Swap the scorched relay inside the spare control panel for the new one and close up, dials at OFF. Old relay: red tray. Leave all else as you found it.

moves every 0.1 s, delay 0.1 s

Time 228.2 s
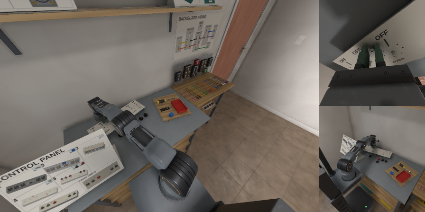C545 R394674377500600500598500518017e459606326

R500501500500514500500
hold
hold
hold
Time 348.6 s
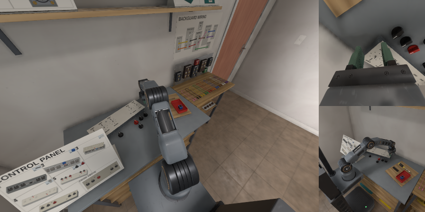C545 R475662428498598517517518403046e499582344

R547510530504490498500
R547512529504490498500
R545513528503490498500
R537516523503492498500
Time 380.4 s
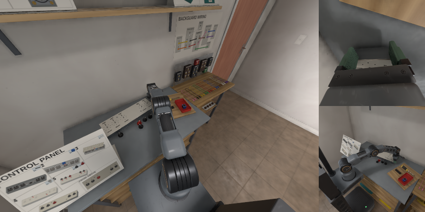C545 R483679437500599515570511429081e501602352

hold
hold
hold
R490501496499499501500
R486501495
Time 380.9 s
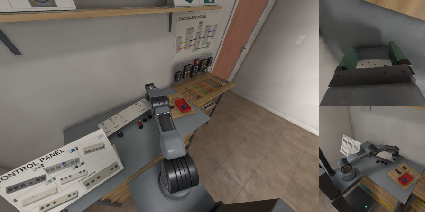C545 R481679437501599515570511430080e500601351

R480501494499498501500
R477501492
R472501490499497501500
R469501488499496501500
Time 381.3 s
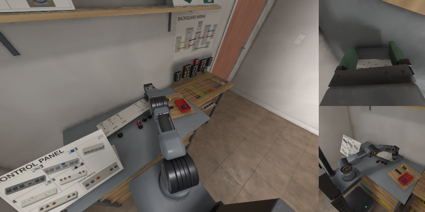C545 R476679436500599516572511431080e497602350

R469501487
R469500486499497501500
R469500486499496501500
R472500487
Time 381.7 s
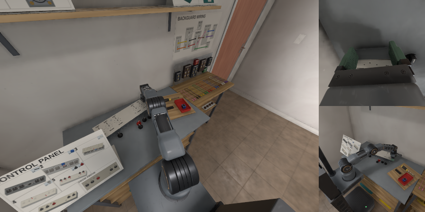C545 R469679433500599516574511433080e494602349

R475500488498497501500
R478500489498497501500
R481500490499497501500
R484500491
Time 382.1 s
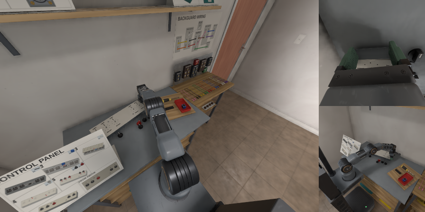C545 R463679432500599516575510435080e492602348

R487501492
hold
hold
R497500497
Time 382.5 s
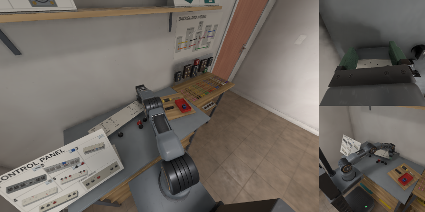C545 R462679431499599515575511435080e491602348

R497500498
R501500501
R504498505500499500460
R505485506500499500460
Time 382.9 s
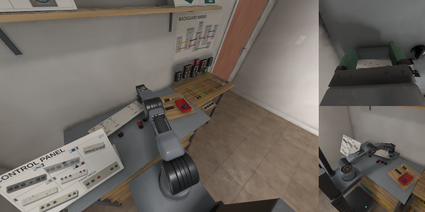C545 R463679432499599515575510435080e492603349

R508472504500500501460
R521473503501503501460
R537484504503505501460
R550495506504506502460
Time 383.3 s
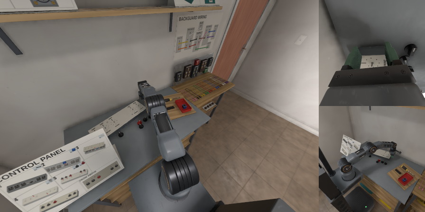C545 R472670434499599517573513433052e497594349

R556498506505507502460
R558500505505507502460
R558500506505507502466
R557500506504507502500
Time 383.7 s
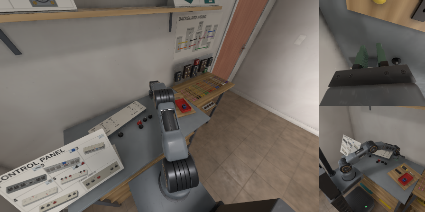C545 R495669436497597524566520427016e508586348

R557500506504507502500
R558500506505507503500
R559500506505507503500
R559500506505507503500
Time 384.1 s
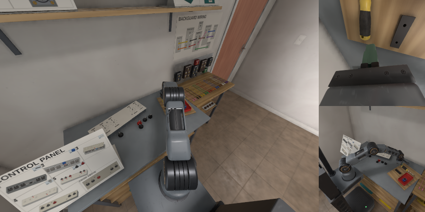C545 R519669439496595531557527423000e520583348

R558500507505507503500
R558500506504507503500
R558500506504507503500
R558501506505507503500
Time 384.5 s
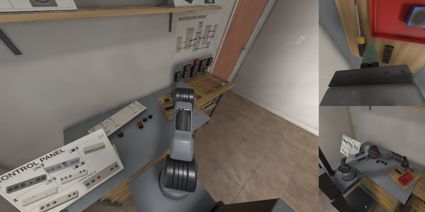C545 R546669442495592538546536419000e532586348

R558500506505507503500
R558500506505507504500
R557500506505507504500
R554503506504506503500
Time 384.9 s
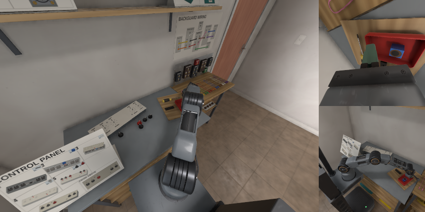C545 R567670444494590544537543418000e544594348

R547506505504505503500
R531515503503504502500
R515524502
R503531501
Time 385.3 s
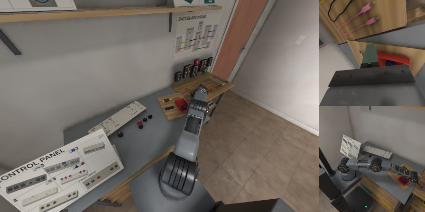C545 R581677446494588547531547417000e551607348

R500531501
R500521500
R500510500
hold
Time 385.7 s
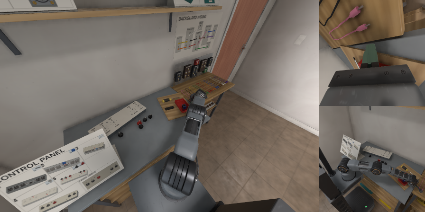C545 R581685446494588548531547417000e552614348

hold
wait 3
R499507500
R499512500
R497510499
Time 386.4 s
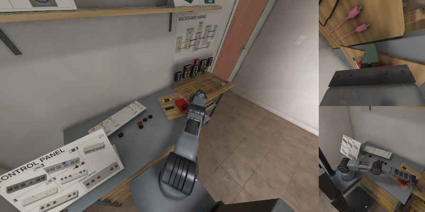C545 R581686446494588547531547417000e551616349

R496503499
R495499499
R495501499
R492501498
